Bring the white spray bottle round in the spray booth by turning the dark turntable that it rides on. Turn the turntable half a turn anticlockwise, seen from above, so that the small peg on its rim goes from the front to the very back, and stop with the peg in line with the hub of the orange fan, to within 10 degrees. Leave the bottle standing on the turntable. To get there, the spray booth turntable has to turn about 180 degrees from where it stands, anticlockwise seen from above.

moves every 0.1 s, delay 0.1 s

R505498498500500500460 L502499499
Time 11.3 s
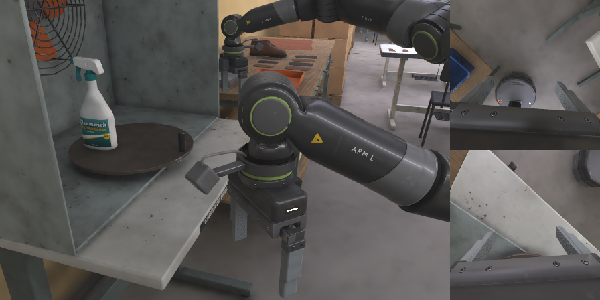C525 R506588550500600500545500411110e574514526 L513588350500600500454500589110e582560346

R504497498501498500460
R502497496502495501460
R500496493503491501500
R497495491505487501500
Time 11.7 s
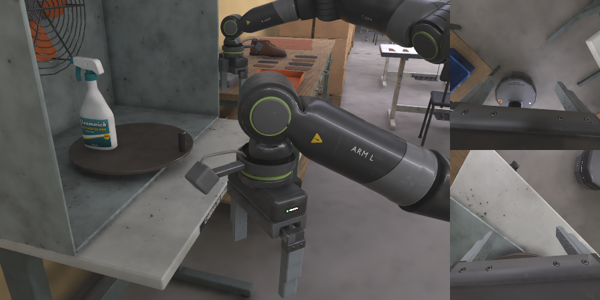C525 R505588549500600502550502414110e574513526 L513588349500600500454500589110e582560346

R494494487506484501500
R491493483506483501500 L502499500
R490493480506483501500
R489494479506483501460
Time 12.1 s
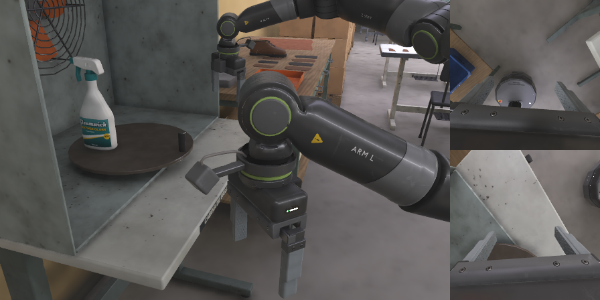C525 R500586543497599511570509429098e573511525 L513588349500600500454500589110e582560346

R488495478506483501460
R487496478506483501460
R487497478506482502460
R487498477506482502460
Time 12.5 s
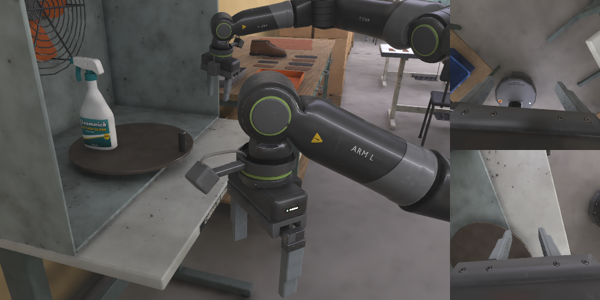C525 R493585533492598519586516451040e571518525 L513588350500600500454500589110e582560346

R487498477506483501467
R487499477506483501500
R486501478506483501500
R486501478507483501500
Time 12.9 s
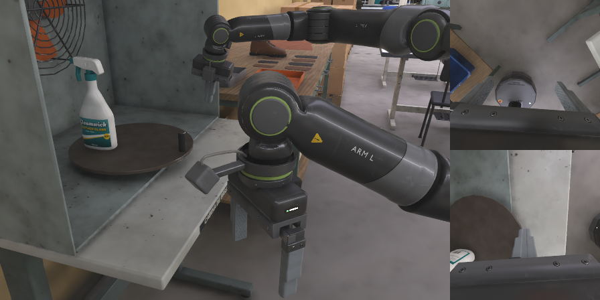C525 R486585523485596525595521478000e568529524 L513588349500600500454500589110e582560346

R486502477507483501500
R486503477506483501500
R485504478506483501500
R485504478506483502500
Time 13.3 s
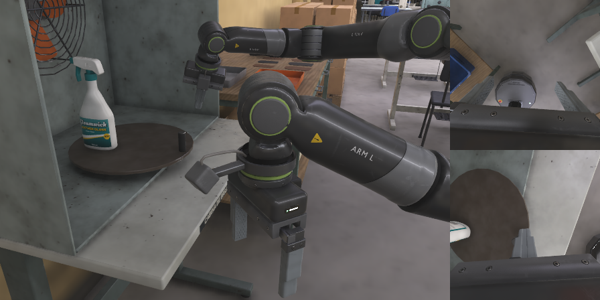C525 R479586513477593529597523506000e563541519 L513588349500600500454500589110e582560346

R485505478506482502500
R485507479506482501500
R485508479506483501500
R485508479506483501500
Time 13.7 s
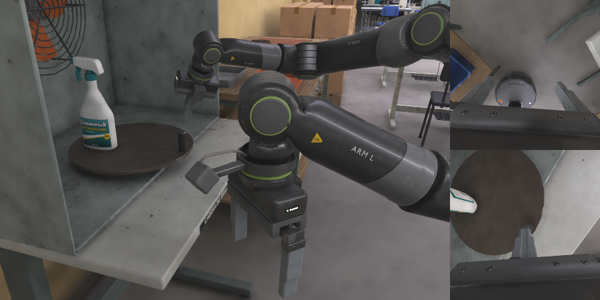C525 R471589504467590530591522534000e558551513 L513588350500600500454500589110e582560346

R485509480507483501500
R485510481507483502500
R484511481506483502500
R484513482506483501500
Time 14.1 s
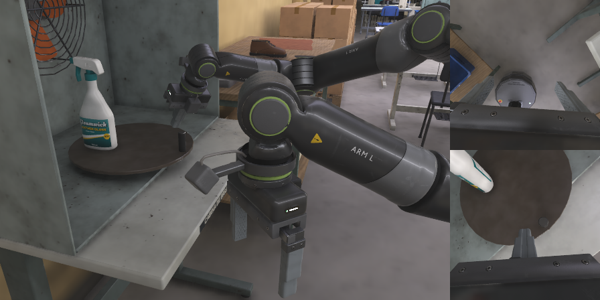C525 R463594495458586529578519559000e555561505 L513588349500600500454500589110e582560346

R484514482506483501500
R484514483506482501500
R484514484506482501500
R485515486506483502500
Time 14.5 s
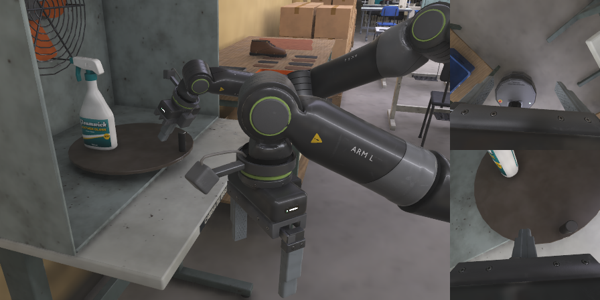C525 R455601487450583524559513580000e552568497 L513588349500600500454500589110e582560346

R487514489506483502500
R489512490506483501500
R492509492506484501500
R494507494505485501500
